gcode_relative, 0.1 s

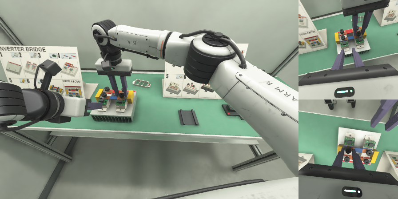R 539 65 112, 0 0 -100, 22 98 0, 31. L 449 162 148, 62 -18 -77, -29 -96 0, 32. Base. Camera 149 -12 472, 67 -10 -73, -15 -99 0

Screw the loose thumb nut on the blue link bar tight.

T1 G91 G1 X0.0 Y0.1 Z0.0 A-0.5 B0.0 C0.4 S12.2
